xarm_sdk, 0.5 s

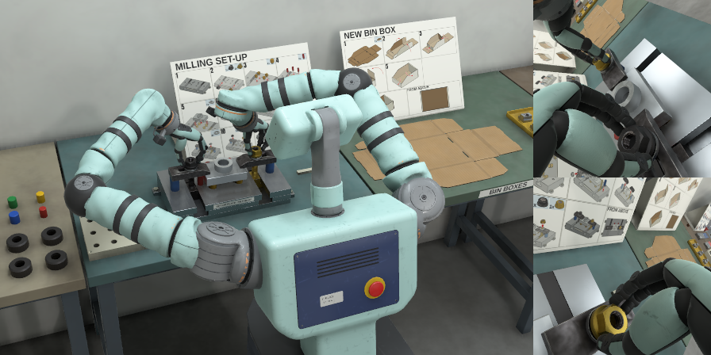R 541 0 133, 0 0 -100, 42 -91 0, 28, tips 10 18 104, 20 58 106, 5 59 105. L 542 176 133, -1 0 -100, -9 100 0, 29, tips 16 -17 105, 20 -57 105, 6 -61 106. Base. Camera -824 523 1135, 74 -30 -60, -35 -94 4
right.set_servo_cartesian([541.3, -0.3, 133.5, 179.8, 0.1, 24.9])
right.set_gripper_position(299)
right.move_thumb(9.7, 17.8, 104.4)
right.move_index(19.9, 58.2, 105.5)
right.move_middle(4.9, 59.3, 105.4)
left.set_servo_cartesian([541.7, 175.9, 133.3, -179.8, -0.3, -175.1])
left.set_gripper_position(307)
left.move_thumb(15.5, -17.0, 104.8)
left.move_index(20.5, -56.7, 105.2)
left.move_middle(5.7, -60.6, 105.8)
base.move(0.0, 0.0, 0.0)

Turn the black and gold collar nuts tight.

right.set_servo_cartesian([541.0, -0.1, 133.0, 179.8, 0.2, 31.1])
right.set_gripper_position(383)
right.move_thumb(11.7, 14.1, 104.4)
right.move_index(19.9, 63.5, 105.5)
right.move_middle(4.9, 63.8, 105.3)
left.set_servo_cartesian([541.8, 175.7, 132.9, -180.2, -0.1, -168.8])
left.set_gripper_position(384)
left.move_thumb(12.9, -14.6, 104.9)
left.move_index(19.9, -64.5, 105.3)
left.move_middle(5.6, -64.1, 105.7)
base.move(-0.2, -0.1, 0.0)
